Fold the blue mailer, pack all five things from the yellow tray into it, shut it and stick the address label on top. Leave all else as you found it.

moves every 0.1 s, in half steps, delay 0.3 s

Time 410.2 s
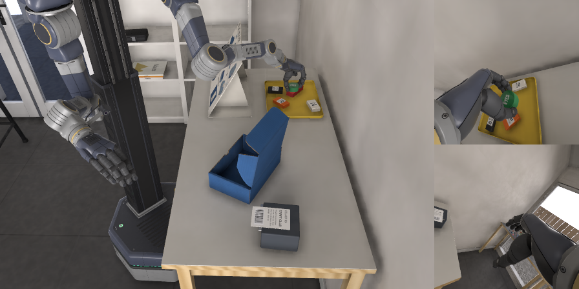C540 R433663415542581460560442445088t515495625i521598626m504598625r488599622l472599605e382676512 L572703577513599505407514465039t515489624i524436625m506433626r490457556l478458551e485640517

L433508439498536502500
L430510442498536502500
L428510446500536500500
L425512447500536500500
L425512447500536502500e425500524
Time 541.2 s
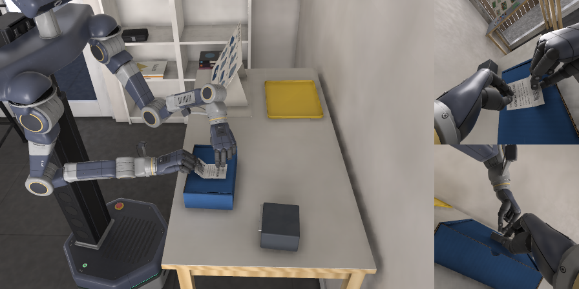C540 R474718479577562512563423494000t515544623i516555625m506545562r490543556l478542551e341719473 L493716479502599490480510598000t515459624i523450625m507450625r490459561l479460555e433705543

Lt501490497i499504499m499504498
Rt503508497 L497528499t501484494i498507497m499507496r500500498l500500499
Lt502484494i498508497r500500497l500499498
hold
Rt502506498i501494498 Li498507497r500499498l500499498
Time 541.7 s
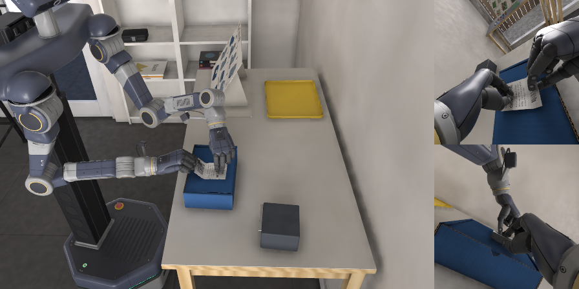C540 R473717479577562512563423494000t515544623i516555625m506545562r490543556l478542551e342719473 L492719478503599489480511597000t515459624i523450625m506451625r490459561l479460555e431706544

R501498502499498507500t501502499i501498499 Lr499499498l500499498
R503494501498500513500t500499500i500501500 Lt501485494i498506497m498505497
R503494501497500515500t500498500i499502500 Lr500499499
R503494501498500517500t500497500i499504500 Li499506497r500499499
R503494498498500517500t501496500i499505500 Lt501486494
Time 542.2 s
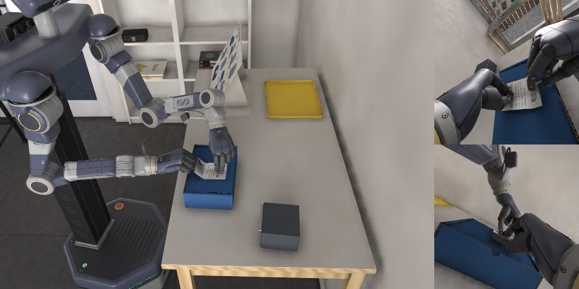C540 R474717479575565512566425495000t515543623i517555625m506545562r490543556l478542551e342720474 L492719478503599489480511597000t515458624i523451625m507452624r490458557l478458552e431706544

R503494496498500517500i500502500
R498494497498500517500t502498500i500499500
R493496495498500517500
R487496493498500517500i500499500
R481496495497500520500t501501499 Lt502486495i497506498m501506497
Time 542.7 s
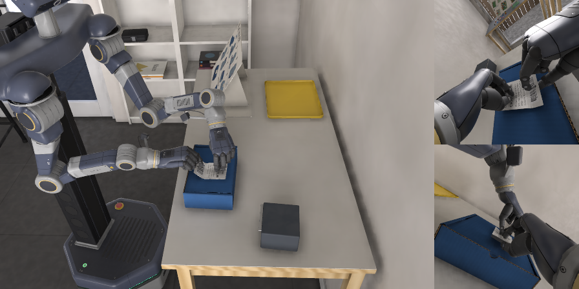C540 R474717479564576510577436497000t514537624i516560625m506545562r490543556l478542551e348721477 L492719478502599489480511597000t515457623i524451624m505452624r490457556l478458551e431706544

R477494495497500520500
R473492497498500517500
R472484499499500514500
R476478497497500511500t500496500i500501500m500499503r500498502l500499502
R480474497t500495501i500502501m500499507r500497504l500499503
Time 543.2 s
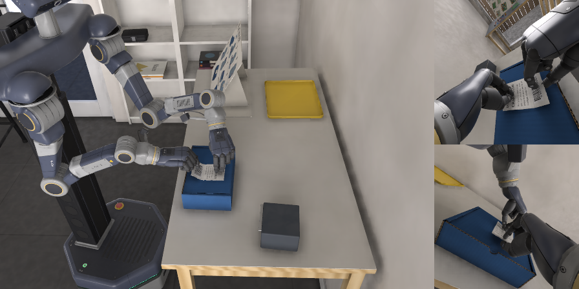C540 R470718478550586508587450498000t515539623i516559625m506545562r490543556l478542551e353722475 L492719477502599488481512597000t516455623i524451625m506452624r490457556l478458551e431706544

R482470496m500499505r500497504l501497504
R489480497501500502500t499497501m500500507r500499506l501499505
R497492499i499501500m500500505
Rm500500505r500501503l500500503
Rt500499500r500500502
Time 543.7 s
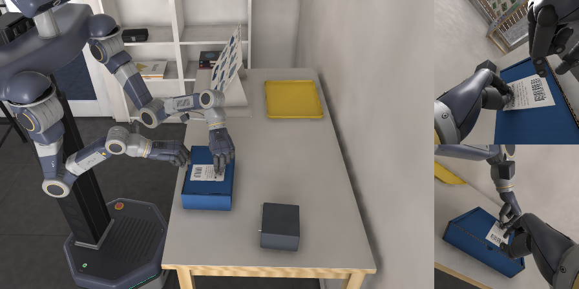C540 R463710477545589507589455498004t515534624i516561626m506543568r490540560l479539555e355722473 L492719477503599488480512597000t516455623i524450625m507452624r490457556l478458551e431706544

Rr500500502l500500502
hold
R502502499
R504502500
R504502500
hold
